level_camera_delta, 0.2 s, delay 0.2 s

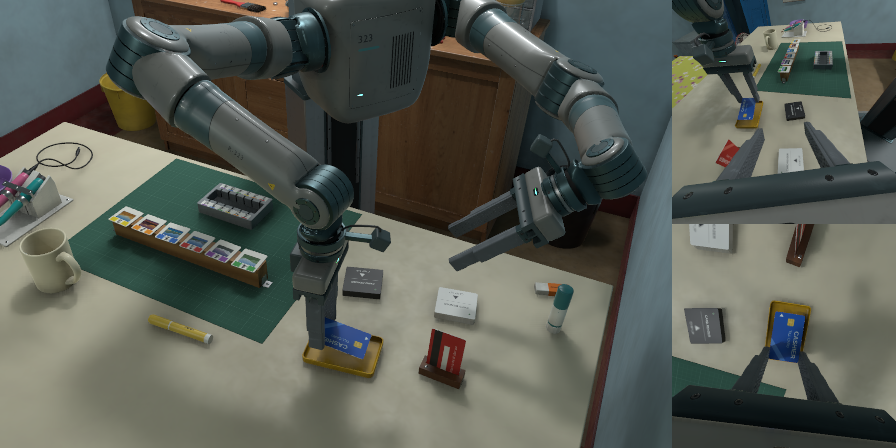R -23 736 658, -1 100 0, -29 0 -96, 53. L 199 640 749, -76 64 10, 14 0 99, 74. Camera 787, 0 62 78, 100 0 0

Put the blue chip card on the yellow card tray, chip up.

R501522500501500500495 L500500500500500500500
